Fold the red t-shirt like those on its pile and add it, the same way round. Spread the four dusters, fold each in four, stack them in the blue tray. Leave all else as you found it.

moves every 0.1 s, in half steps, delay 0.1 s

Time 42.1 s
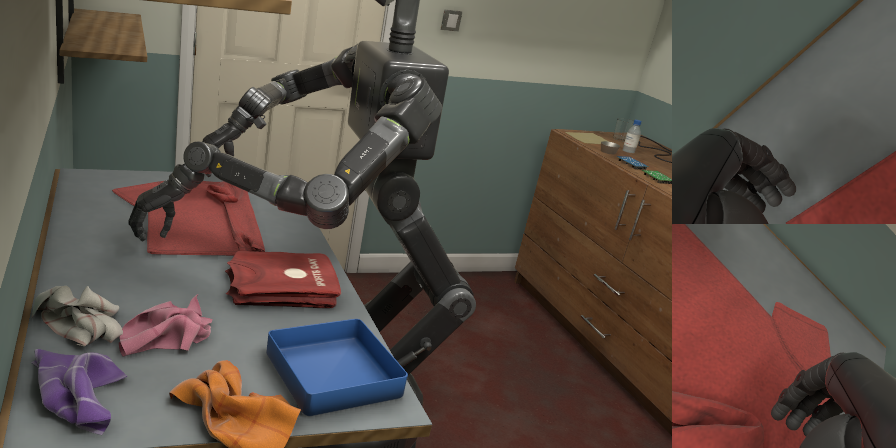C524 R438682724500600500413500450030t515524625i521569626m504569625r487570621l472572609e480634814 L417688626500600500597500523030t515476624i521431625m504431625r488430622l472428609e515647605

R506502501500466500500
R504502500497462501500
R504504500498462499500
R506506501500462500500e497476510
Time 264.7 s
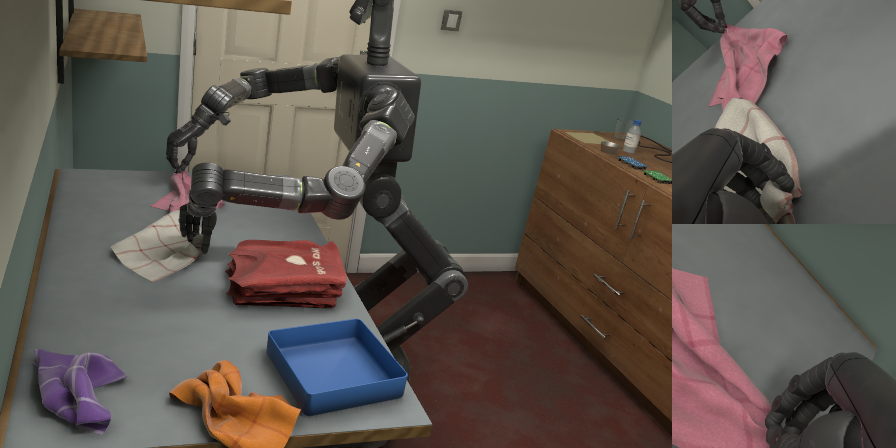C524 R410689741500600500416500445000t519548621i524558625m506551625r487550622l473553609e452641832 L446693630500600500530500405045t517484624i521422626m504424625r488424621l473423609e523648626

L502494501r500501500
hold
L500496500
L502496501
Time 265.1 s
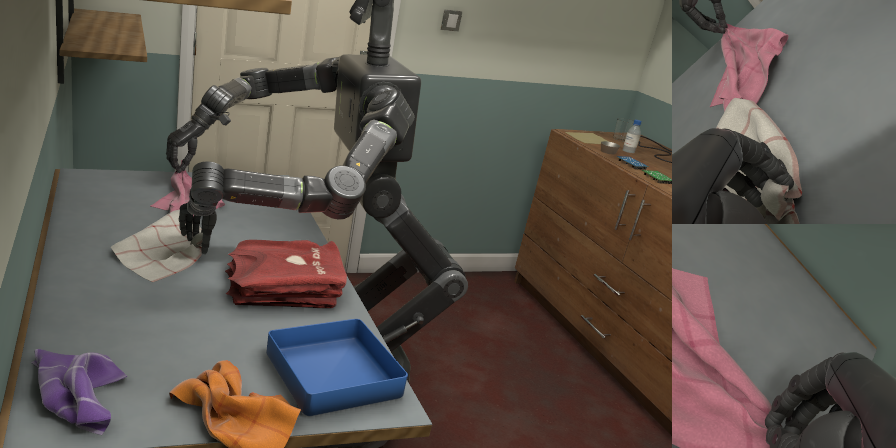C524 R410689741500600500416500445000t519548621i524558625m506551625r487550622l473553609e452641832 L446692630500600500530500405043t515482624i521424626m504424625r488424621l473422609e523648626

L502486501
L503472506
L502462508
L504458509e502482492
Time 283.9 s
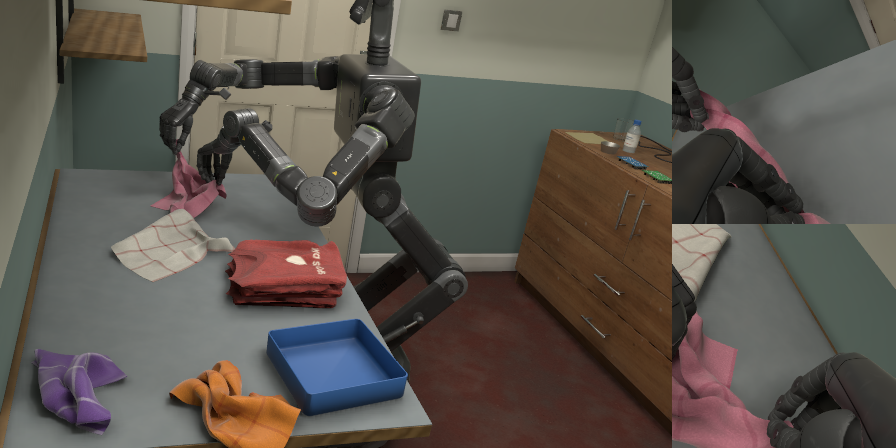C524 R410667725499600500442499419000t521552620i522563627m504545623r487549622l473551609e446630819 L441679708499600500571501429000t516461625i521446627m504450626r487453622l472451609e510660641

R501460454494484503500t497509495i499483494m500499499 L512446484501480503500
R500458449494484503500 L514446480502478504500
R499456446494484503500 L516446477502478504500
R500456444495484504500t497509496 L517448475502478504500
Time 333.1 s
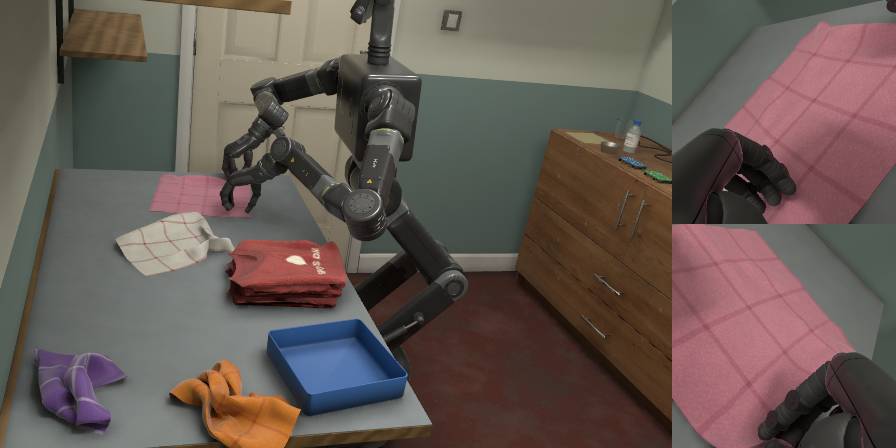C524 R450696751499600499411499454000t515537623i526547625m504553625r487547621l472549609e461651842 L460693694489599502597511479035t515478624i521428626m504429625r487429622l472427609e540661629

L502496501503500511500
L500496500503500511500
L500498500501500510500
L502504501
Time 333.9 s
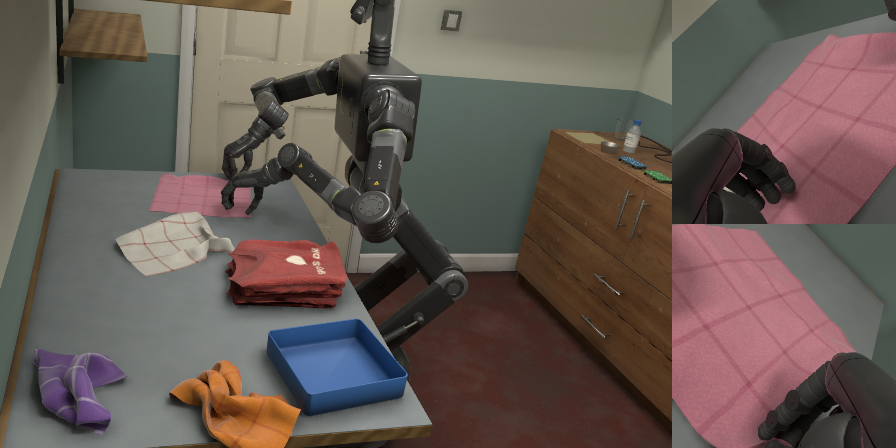C524 R450696751499600499411499454000t515537623i526547625m504553625r487547621l472549609e461651842 L460694694480598504596520479036t515479624i521428626m504428625r488428622l472425609e545662628

hold
L499500502
L499502502
L499504502
L500504500
L500506500
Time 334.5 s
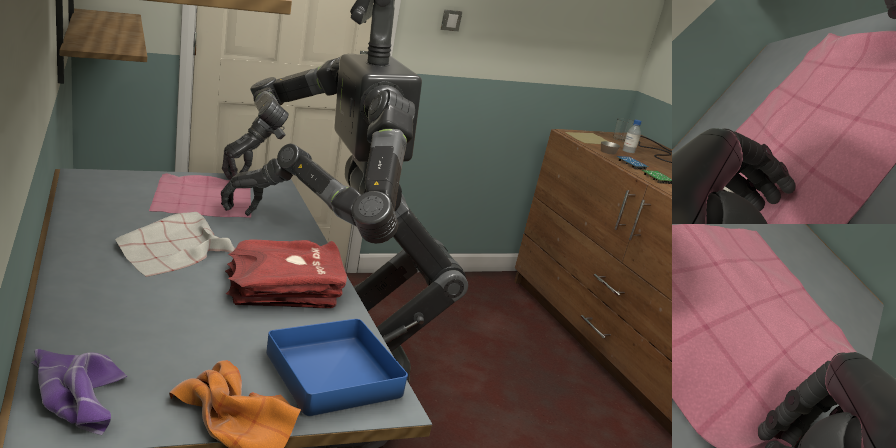C524 R450696751499600499411499454000t515537623i526547625m504553625r487547621l472549609e461651842 L460694694480598504596520479036t515479624i521428626m504428625r488428622l472425609e545662628

hold
L497504501
hold
hold
L500504500t501500501
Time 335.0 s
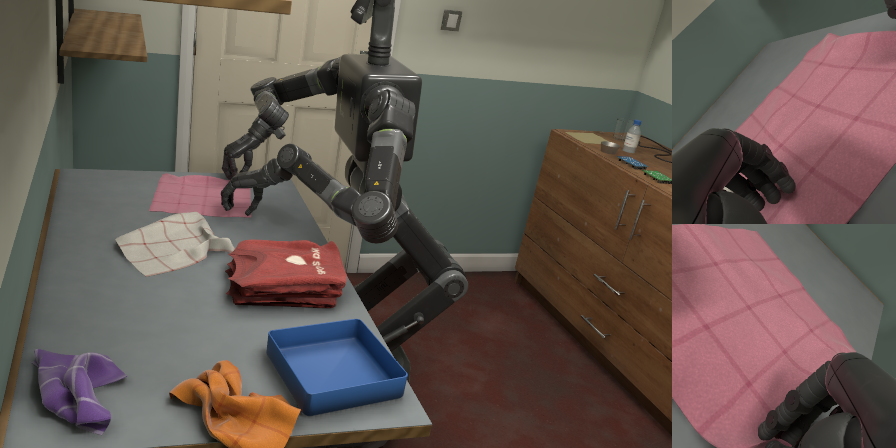C524 R450696751499600499411498454000t515537623i526547625m504553626r487547621l472549609e461651842 L460694694481598504596520479036t515478625i521428626m504428625r488428622l472425609e545662629

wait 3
L497504501
L495504501
L493504500t501500500
L490502501
L490502501
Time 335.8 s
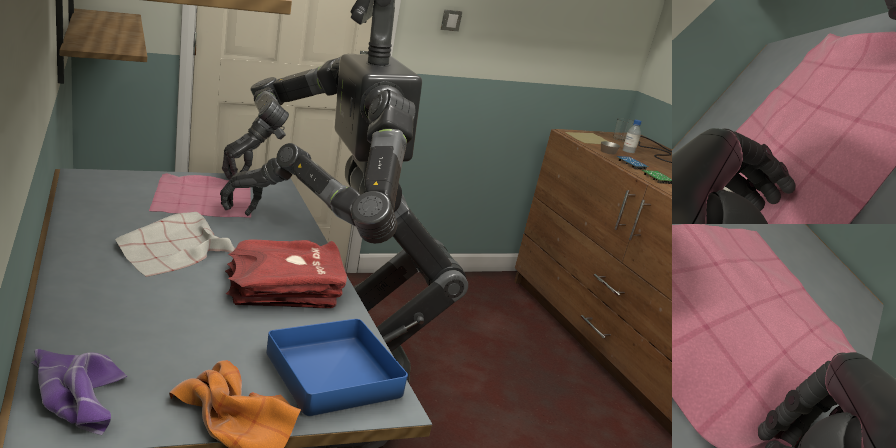C524 R450696751499600499411498454000t515537623i526547625m504553626r487547621l472549609e461651842 L459694694481598504596520479038t515481625i521428626m504428625r488428622l472425609e544662629

L489502503t501497499
L489502503t501496499
L489502503t501495499
L490500501
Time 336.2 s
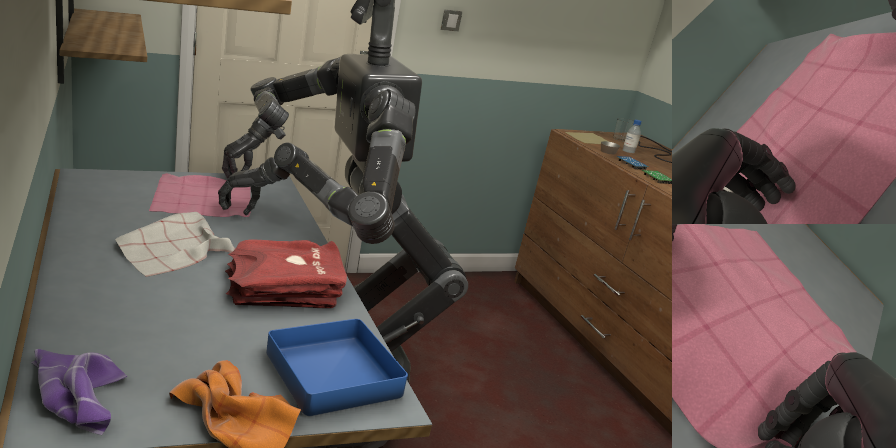C524 R450696751499600499411499454000t515537623i526547625m504553625r487547621l472549609e461651842 L457694695481598504596520479038t515480624i521428626m504428625r488428622l472425609e542663630

L495500501t501496500
hold
hold
L497502501499500495500
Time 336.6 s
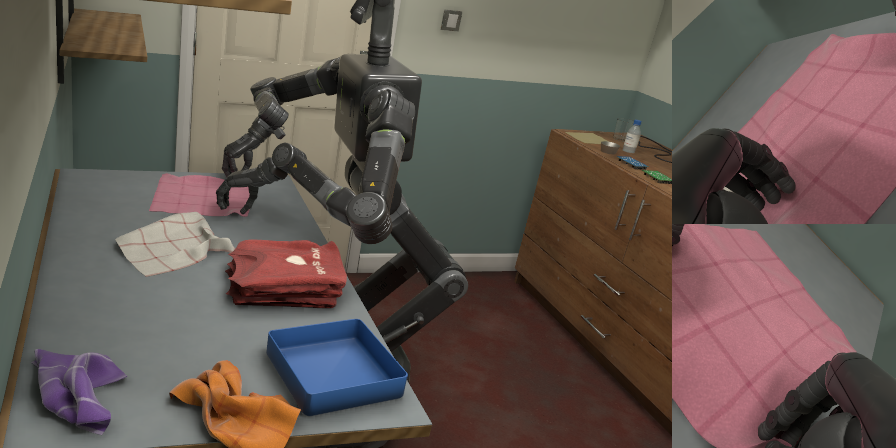C524 R450696751499600499411499454000t515537623i526547625m504553625r487547621l472549609e461651842 L456694695481598504596520479035t516478624i521428626m504428625r488428622l472425609e542663630

L496502500498500487500
L495502501497500482500t500501500
L496504502497500482500
L496504502496500484500
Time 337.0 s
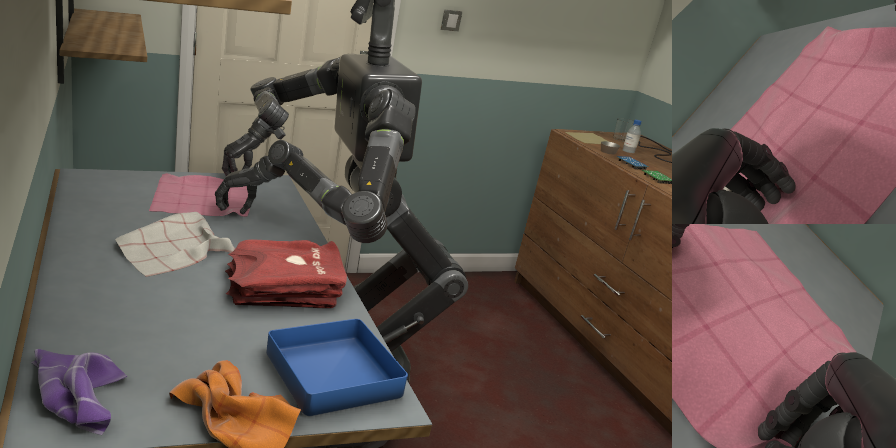C524 R450696751499600499411499454000t515537623i526547625m504553625r487547621l472549609e461651842 L456695695489599503597511479034t516477624i521428626m504428625r488428622l472425609e536663631

L497502501496500484500
L497500501497500489500t499502500
hold
hold
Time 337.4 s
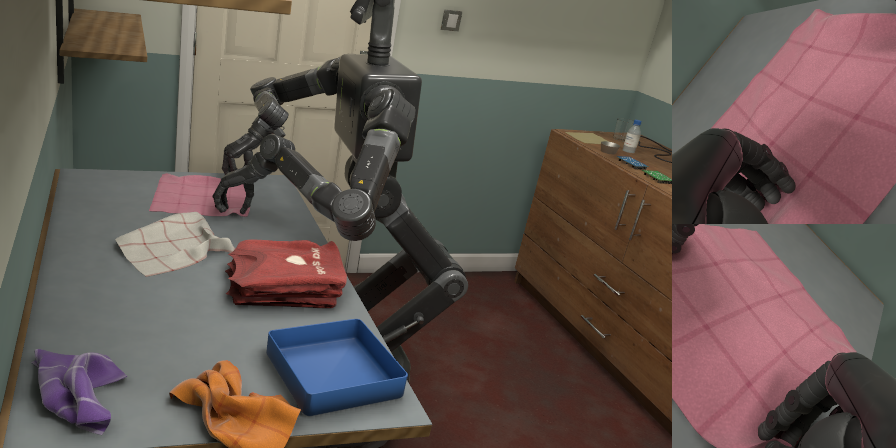C524 R450696751499600499411499454000t515537623i526547625m504553625r487547621l472549609e461651842 L456696695499600500598501479035t515477624i521428626m504428625r488427622l472425609e532663632

hold
L502500501t500501501
L502504501
L500506500t500501500
L500510500
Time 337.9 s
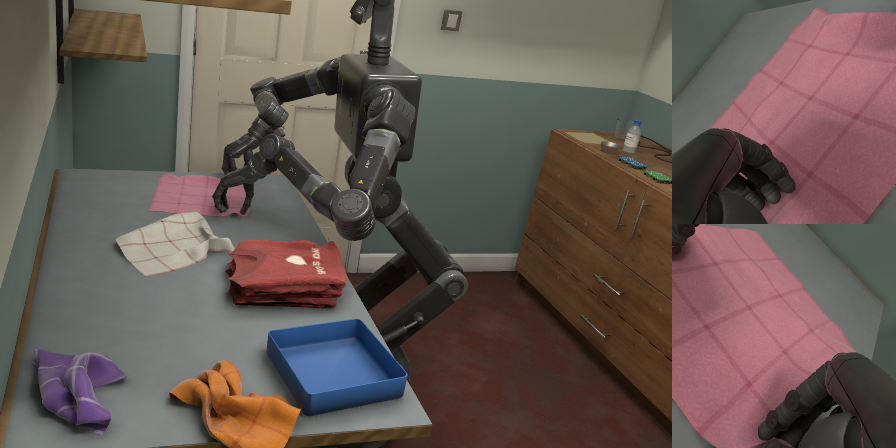C524 R450696751499600499411499454000t515537623i526547625m504553625r487547621l472549609e461651842 L456696695499600500598502479035t515478625i521428626m504428625r488427622l472425609e532664632

L500508500
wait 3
Lt500499501i500502500m500501500r500504500l501504500
Lt501494499i500505499m500502499r500506500l501507500
Lt501489498i499507498m500503499r500506500
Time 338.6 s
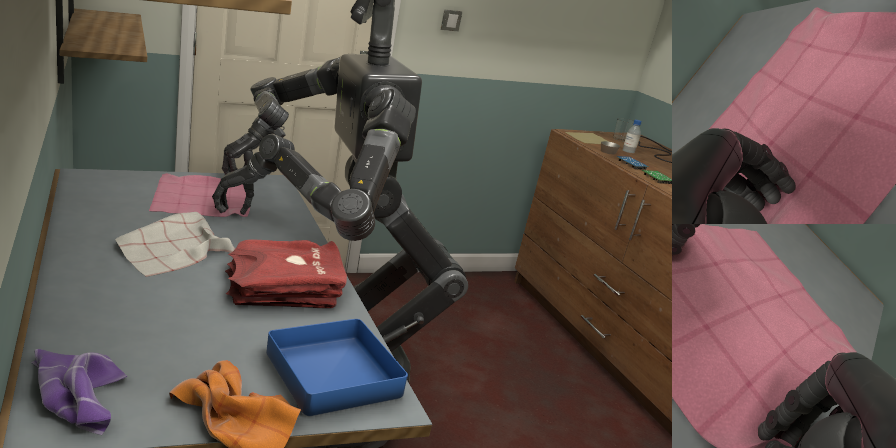C524 R450696751499600499411498454000t515537623i526547625m504553625r487547621l472549609e461651842 L456696695499600500598501479035t515478624i521428626m504428625r488429622l472427609e532664632

L500506500m500503499r500504500l500505500
Lt501486497i500506499m500504499
Lt502485497
Lt502483496i500506499m500504499r500501500
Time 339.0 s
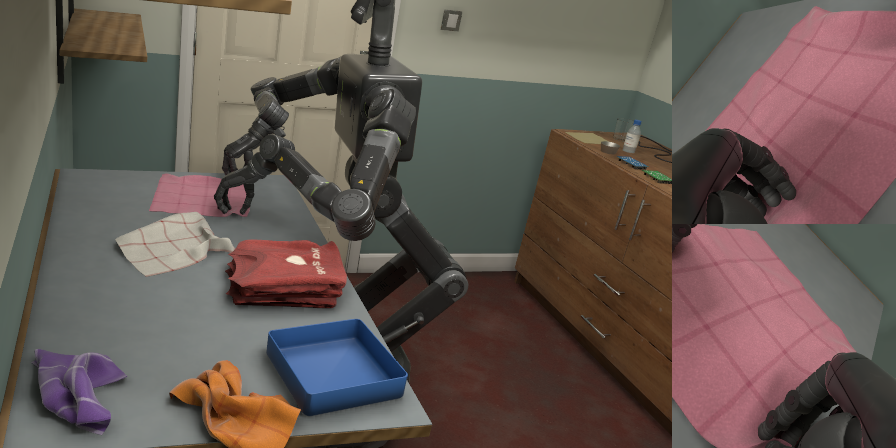C524 R450696751499600499411498454000t515537623i526547625m504553626r487547621l472549609e461651842 L456696695499600500598501479025t515474623i521435624m504432624r488434622l473433609e532664632

Li500505499m500504500r500503500l500502500
L500504500t500497500i500503500r500504500l500503500
L502506501t499504502i500501501r500504500l500504500
L503506499t499507503i500499501m500501501r500503500l500504500
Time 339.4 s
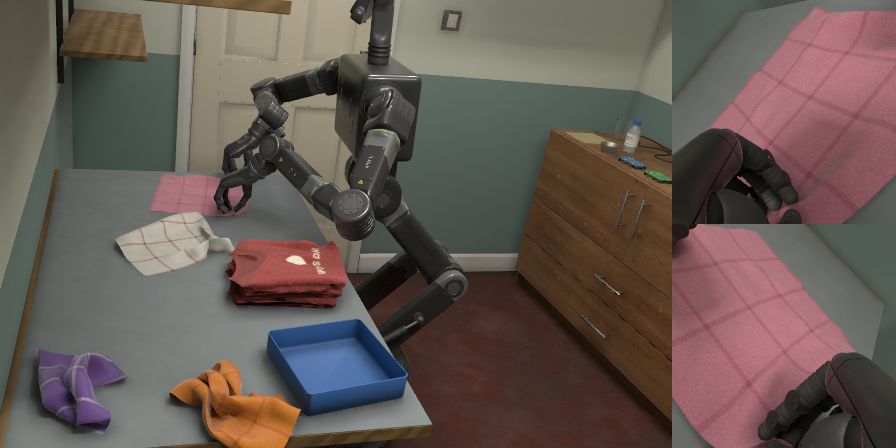C524 R450696751499600499411499454000t515537623i526547625m504553625r487547621l472549609e461651842 L455696695498600501598502479006t517459620i521441623m504435624r488437622l473435609e532664632

Lt499506502i500498501m500501501r500503500
L503508499t499506502l500502500
Lt499506502
Lt499506502i500497501
Lt499508502i500495501m500499501r500496500l500497501
Lt499510502i500494501m500497501r500493500l500493500
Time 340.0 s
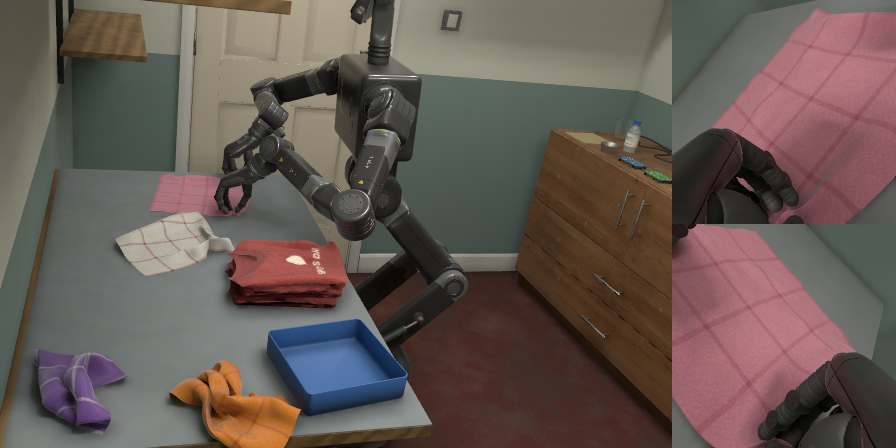C524 R450696751499600499411499454000t515537623i526547625m504553625r487547621l472549609e461651842 L455696695498600501598502478010t516463622i521440624m504436624r488441622l472439609e533664632

Li500493501r500492500l500492500
L503508499t499511502i500494501m500497501
Lt499513502i500494501m500496501
L503506499t499512503i500495502m500498502r500501500l500501500
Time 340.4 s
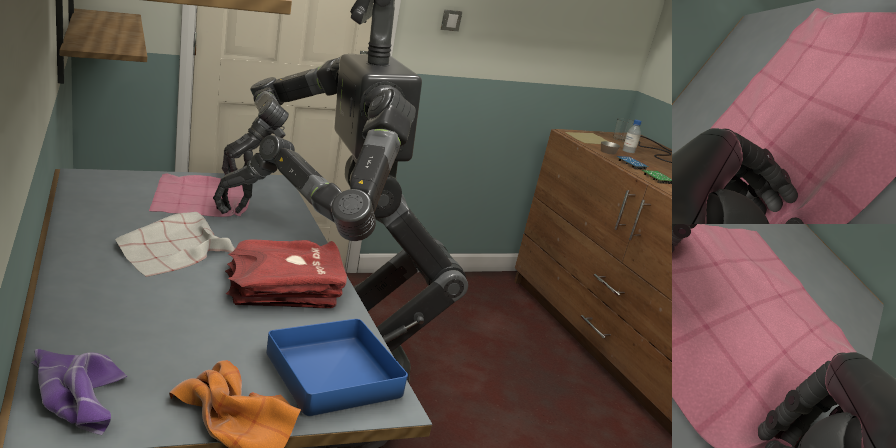C524 R450696751499600499411498454000t515537623i526547625m504553625r487547621l472549609e461651842 L455696695498600501598502479015t516465622i521436624m504436624r488433622l472431609e532664632

Lt499512503
L503508499t499506502i500497501m500499501r500504500l500504500
Lt500495499i500503499m500502499r500506500l500506500
L503508499t501487496i500508497m500504498
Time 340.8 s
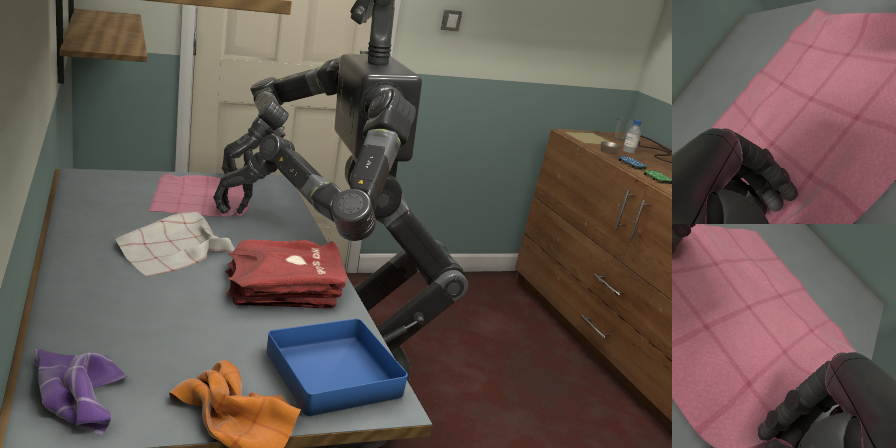C524 R450696751499600499411499454000t515537623i526547625m504553625r487547621l472549609e461651842 L456696695498600501598502479019t515469623i521435625m504435625r488436622l472434609e532664632

Lt501485495i500509497m500505498
Lt502484495i500508498
Li500504499m500503499r500501500
Lt501494498i500504499l500501500
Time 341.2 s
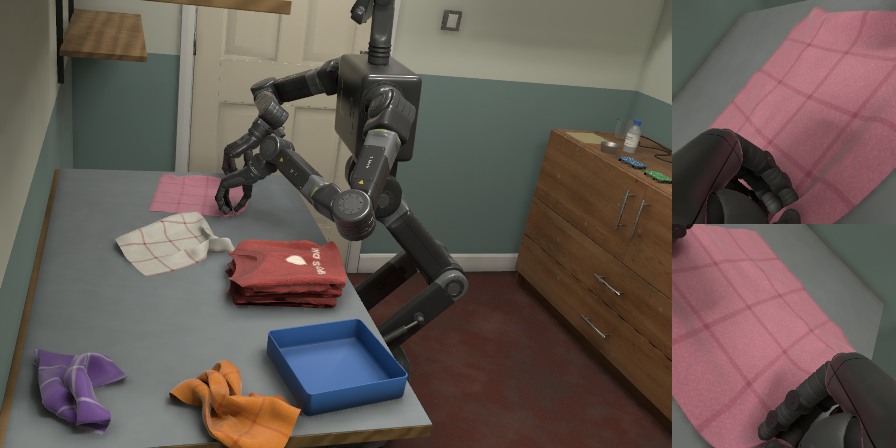C524 R450696751499600499411499454000t515537623i526547625m504553625r487547621l472549609e461651842 L456696695498600501598502478000t516456620i521443623m504440623r488440622l472438609e533664632

Lm500503500r500502500l500502500
L500506500t500497500i500502500m500501501
Lt500499500r500502500l500502500
L502508501t500501501i500500501
Lt499503502i500499501r500502500l500502500
hold
L503508499t500502501
Lt500497499i500502500m500501501r500501500
Lt501490496i500506499m500503500l500501500
L502506501t501488495i500507498m500504499
Lt501488495r500501500
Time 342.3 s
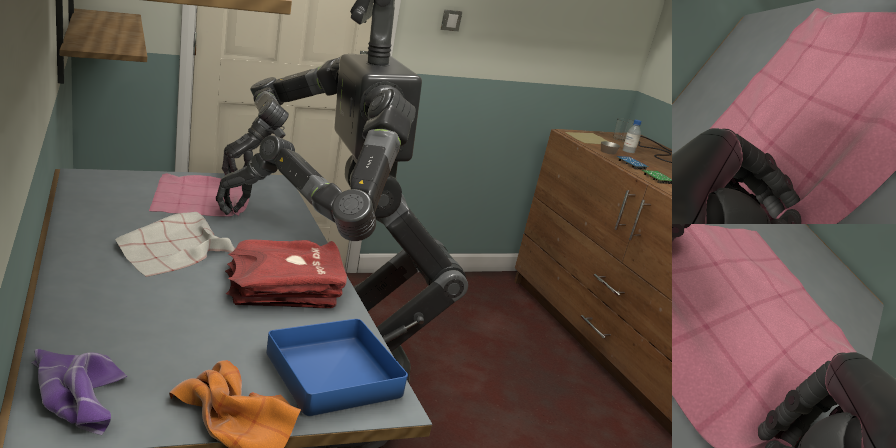C524 R450696751499600499411499454000t515537623i526547625m504553625r487547621l472549609e461651842 L456696695498600501598502479000t516457622i521444624m504443624r488444622l472442609e533664632

L502508501t501488495i499507498m501504499r500502500l501501500
hold
Lt501487495l500501500
Li500508497l500501500
Lm500504499l500501500
Lr500501500l500501500
hold
Lt501486494
R496494500 L498502499
R494488499 L497496498
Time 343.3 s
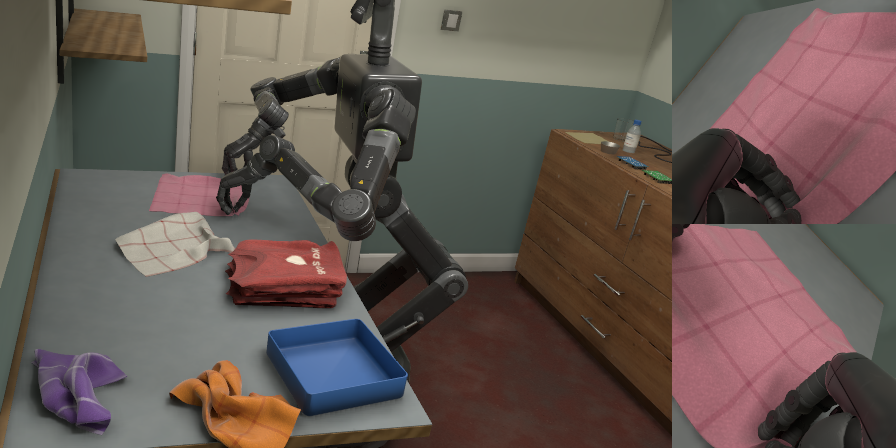C524 R450696751499600499411498454000t515537623i526547625m504553625r487547621l472549609e461651842 L456696695498600501598502479000t516457622i521444624m504444624r488447622l472445609e533664632

R489484498m500493497 L494488499
R489482498 L489482498l500501500
R488480497 L488478500
R488480497 L488478500499500497500
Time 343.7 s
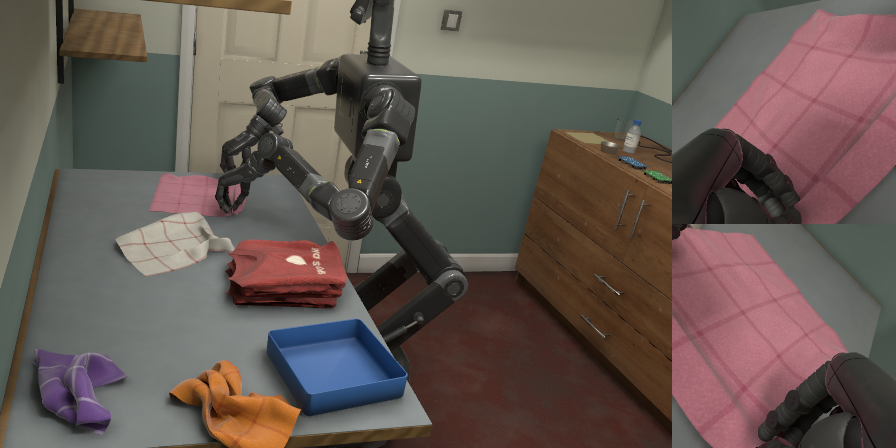C524 R448693751499600499411499454000t514538623i526547625m503552625r487547621l472549609e460650842 L454694695499600501598501479000t516457622i521444624m504444625r488447622l472445609e531663632

R485478498499500497500 L487478499
R483478497 L483478497499500497500
R480478498500500496500 L481478496
R480480498 L480478498501500498500
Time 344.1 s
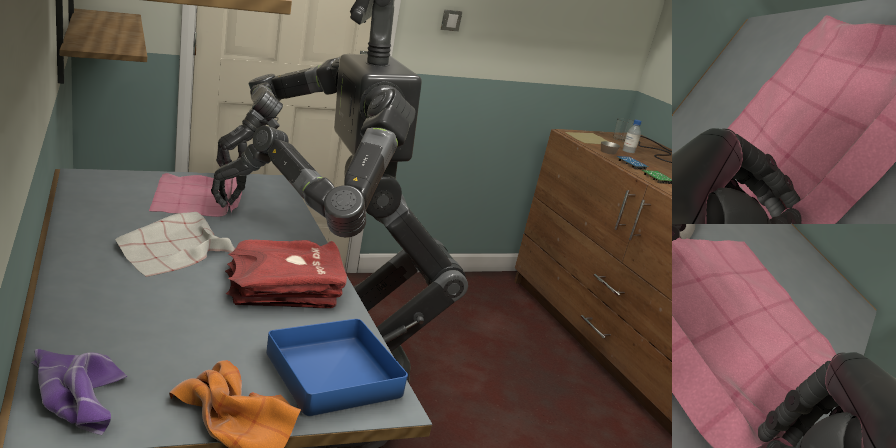C524 R444689750500600499411500454000t514538623i526547625m503552625r487547621l472549609e458647841 L451690694500600500598500479000t516457622i521444624m504444625r488447622l472446609e526662633

R476478497 L479478499502500497500
R476476497499500497500 L478478498500500496500
R476476497500500496500 L476476497500500496500
R474476496501500494500 L476478497501500494500
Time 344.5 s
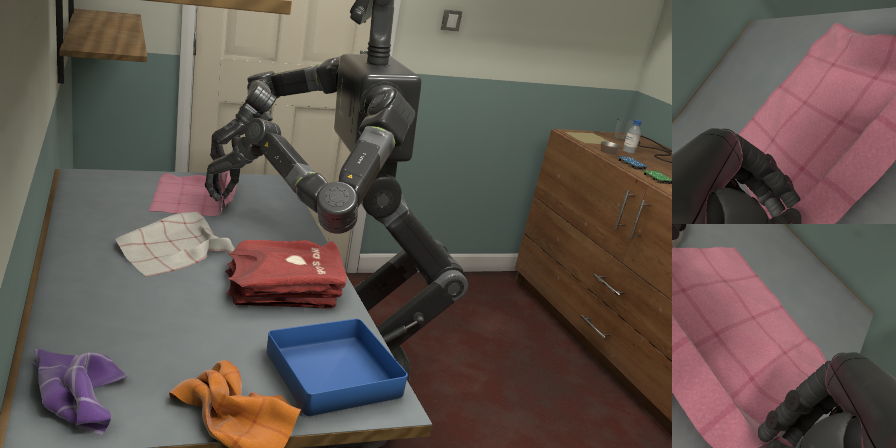C524 R440685750503600499411502454000t514538623i526547625m503552625r487547621l472549609e457644840 L446686694503600501598497479000t516457622i521444624m504444625r488447622l472446609e520660634

R473478495501500491500 L476476497501500491500
R473476495502500489500 L474474496502500489500
R473474495502500489500 L473474498502500489500
R470474496500500488500e487476490 L474476496500500488500
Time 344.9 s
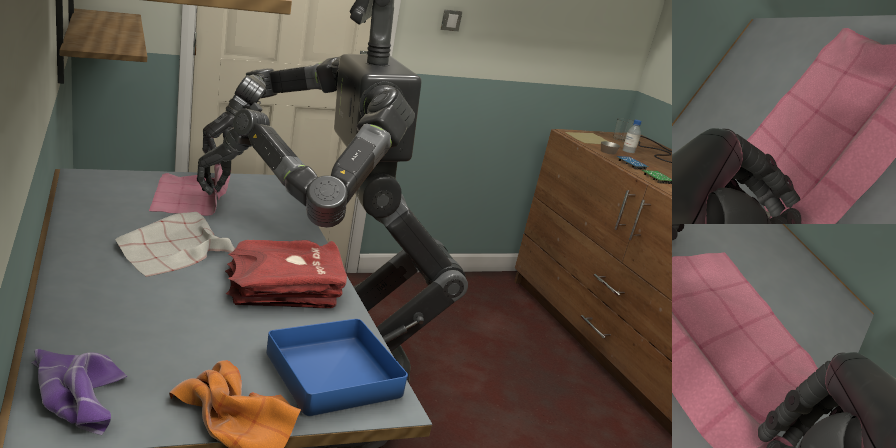C524 R434680749509600501412509454000t514538623i526547625m503552625r487547621l472549609e454641838 L441681693510600502597491478000t516457622i521444624m504444625r488447622l472446609e513658637

R470478496501500487500 L474480496500500488500
R472484497503500488500 L473484495503500488500
R474492496503500488500 L474492496503500488500i499509497
R474498496501500487500 L476498497501500487500
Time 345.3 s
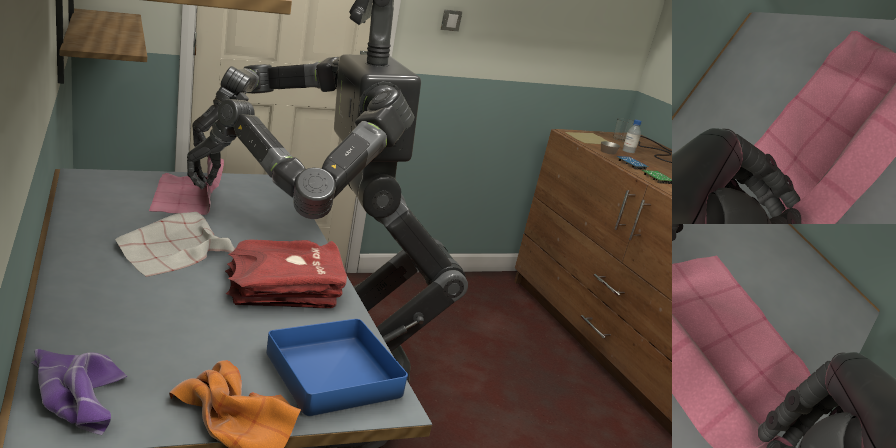C524 R429677748517598502413516454000t514538623i526547625m503552625r487547621l472549609e452637837 L436678693517598502596484478000t516457622i521444624m504444625r488447622l472446609e507655639

R474504496501500487500 L478504498501500487500
R474508496501500487500 L476508497501500487500m500505498r500501500
R477512496501500487500 L479514497501500487500
R478516498501500487500 L478514498501500487500
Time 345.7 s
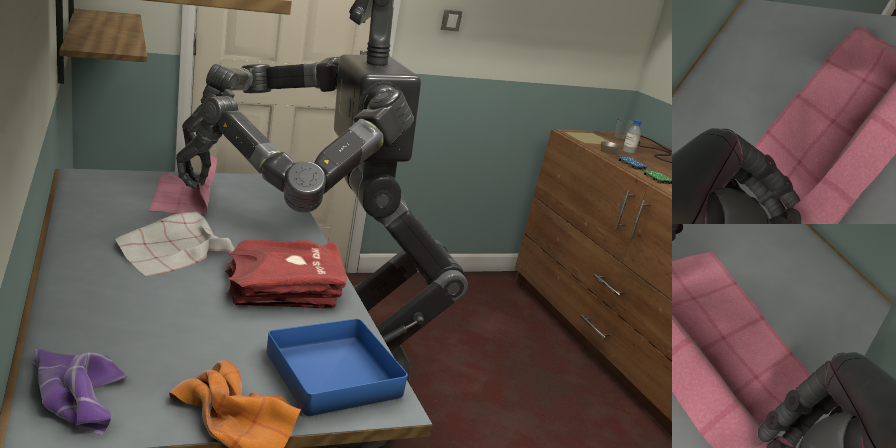C524 R423678747528596503415526454000t514538623i526547625m503552625r487547621l472549609e451637832 L431679692528596503594473478000t516457622i520444625m504444625r488448622l472446609e500653644

R479518497501500487500 L479516497501500487500
R479516497501500487500 L480516498503500488500
R479514497503500488500 L480516498503500488500
R480514498502500489500 L480514498502500489500
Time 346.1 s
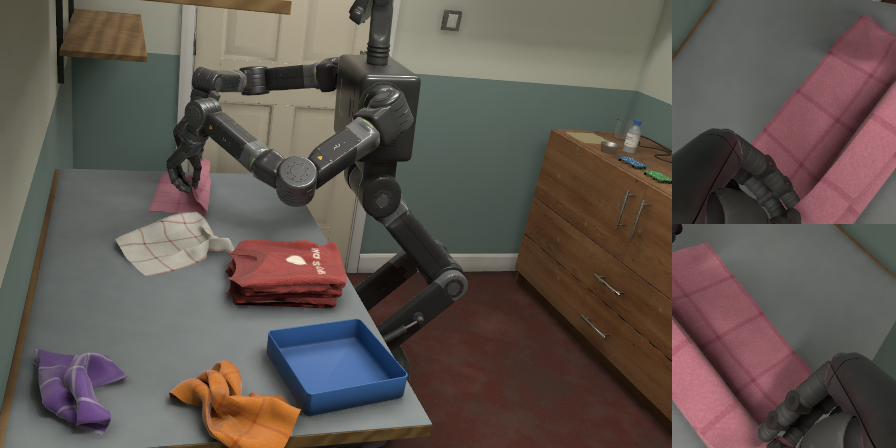C524 R418681747538593503418535454000t514538623i526547625m503552625r487547621l472549609e450638828 L427683691538593505591464477000t516457622i520444625m504444624r488448622l472446609e496652648

R480514498502500489500 L482512499502500489500
R482514499502500489500 L483512497501500491500
R482514499501500491500 L485514498501500491500
R483512497501500491500 L485514498501500491500
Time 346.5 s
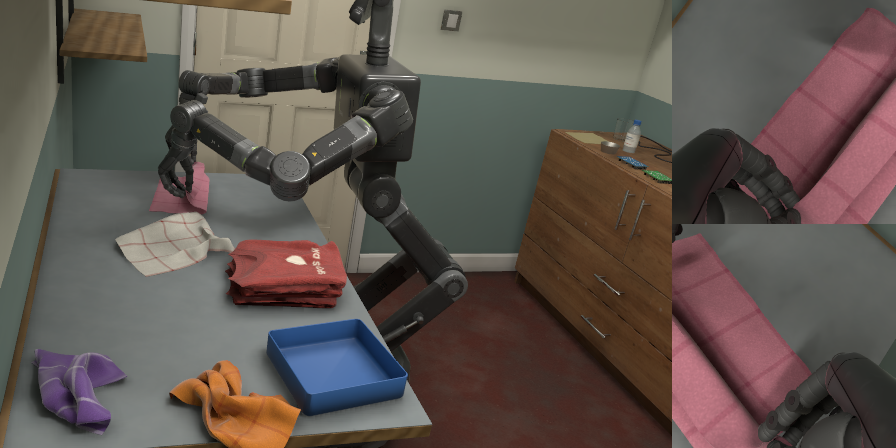C524 R415684746544590505421541454000t514538623i526547625m503552625r487547621l472549609e449639825 L423685691544590506588458477000t516457622i520444625m504444624r488448622l472446609e492651651

R486512496502500492500 L487512499501500491500
R488510497501500494500 L489508498500500493500
R494506499 L496504500
R497500501 L500500500
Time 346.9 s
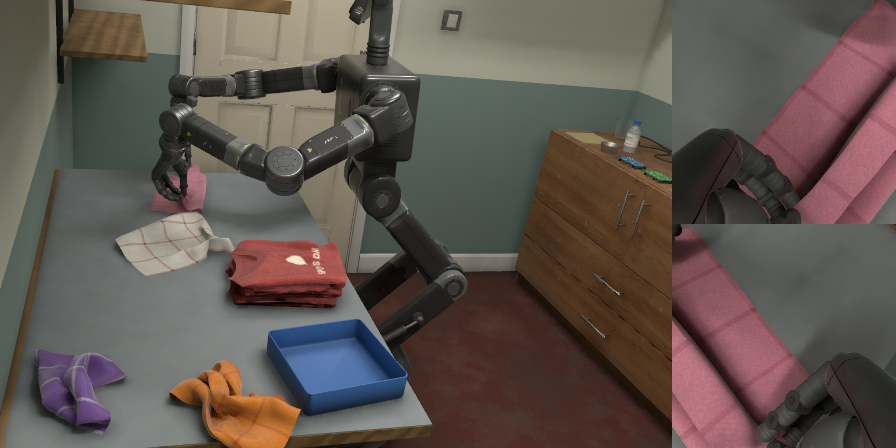C524 R412687746549587505424546455000t514538623i526547625m503552625r487547621l472549609e448640821 L420688691550587506585453477000t516457622i520444625m504444624r488448622l472446609e489650655

hold
hold
hold
hold
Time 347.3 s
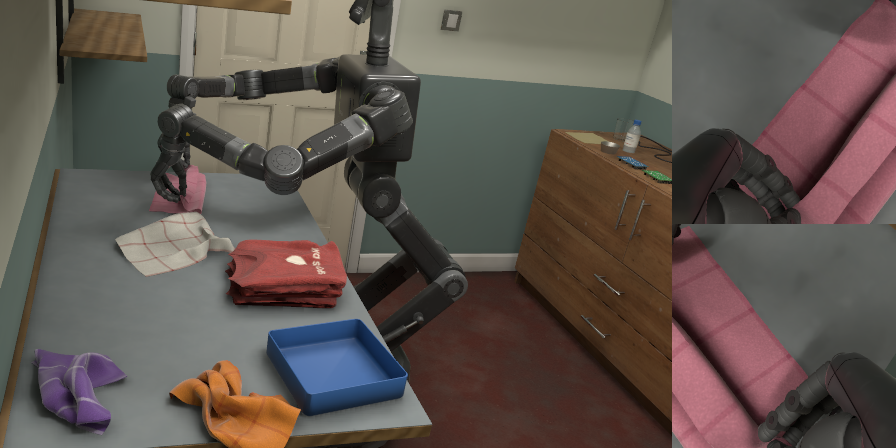C524 R411687746550587505424546455000t514538623i526547625m503552625r487547621l472549609e448640821 L420688691550586506585453477000t516457622i520444625m504444624r488448622l472446609e488650655

R496502500500500496500 L494502499501500498500
R491508499501500494500 L489506498500498496500
R487510499501502494500 L487508499501498494500
R488510497501502494500 L487506499501500494500
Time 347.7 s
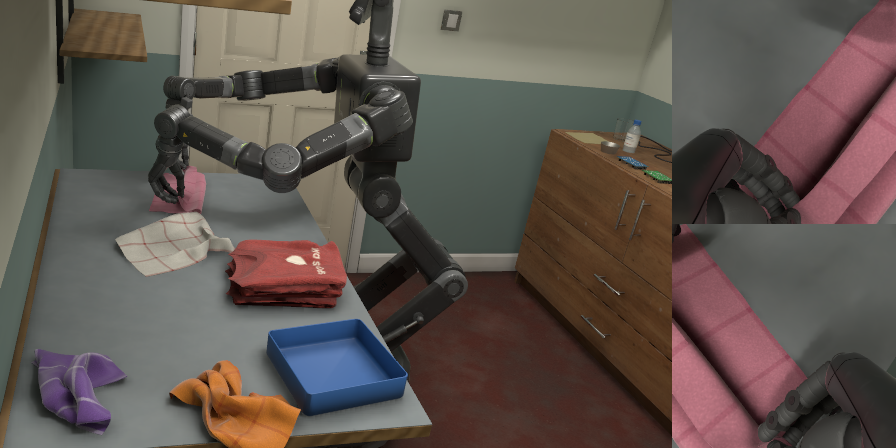C524 R409689745553585505425549455000t514538623i526547625m503552625r487547621l472549609e448640818 L418690690552585507584450477000t516456622i520444625m504444624r488448622l472446609e486649658

R485508498501500494500 L485506498500500496500
R486508496501500494500 L487506499500500496500
R487510499500500496500 L487508499500500496500
R489510498500500496500 L488508500502500497500
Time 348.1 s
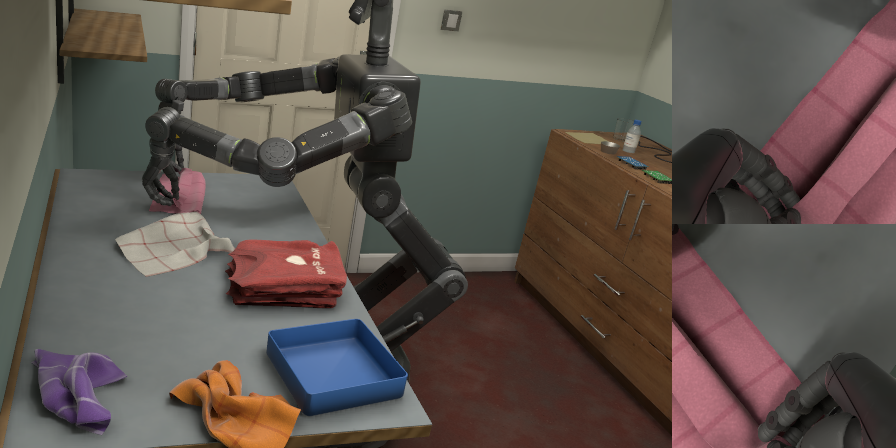C524 R406691745556582506427553456000t514538623i526547625m503552625r487547621l472549609e447640813 L415691690556583507582447477000t516456622i520444625m504444624r488448622l472446609e483646662

L494504499
hold
R503496499500500500500 L503496499500500500500
hold
hold
